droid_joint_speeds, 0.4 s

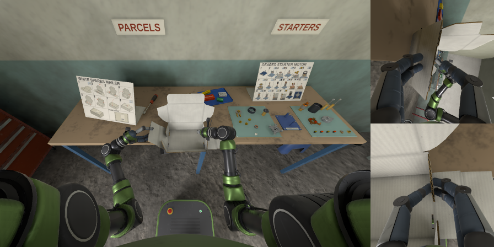R joints -3 -1 116 40 -81 83, 570 -127 895, 60 2 -80, 4 -100 0, 0, tips 0 -6 144, 12 7 146, -12 8 146. L joints 31 -1 96 115 -89 95, 519 210 962, 48 -84 -26, 12 -23 97, 36, tips 0 27 146, 12 -26 147, -12 -26 147. Torso joints 592. Base. Head 0 53. Camera 105 1 1590, 61 0 -80, 0 -100 0

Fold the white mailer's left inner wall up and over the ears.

[0.01, -0.06, 0.04, 0.02, 0.02, -0.05, 1.00, 0.000, 0.000, 0.000, 0.000, 0.000, 0.000, 0.000, -0.004, 0.000, -0.04, 0.02, 0.04, 0.00, -0.01, 0.08, 0.72, 0.000, 0.000, 0.000, 0.000, 0.000, 0.000, 0.000, 0.000, 0.000, 0.000, 0.000, 0.000, 0.000, 0.00, 0.00]
